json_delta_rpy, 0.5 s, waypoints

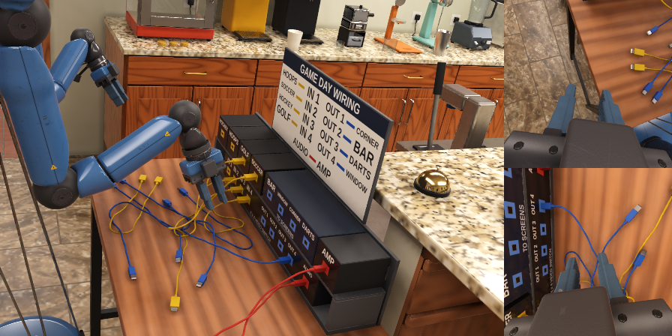R 505 -214 981, 36 -23 -90, -92 -22 -31, 28. L 383 439 992, 52 -29 -81, -46 -89 2, 34. Base. Camera 81 -1300 1662, 38 81 -44, 92 -36 14

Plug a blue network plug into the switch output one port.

{"right": {"position": {"x": -43.0, "y": 27.3, "z": 0.0}, "rotation": {"roll": 1.0, "pitch": -4.6, "yaw": -20.4}}, "left": {"position": {"x": -0.1, "y": 0.5, "z": 1.0}, "rotation": {"roll": 0.1, "pitch": 0.2, "yaw": 0.1}}}
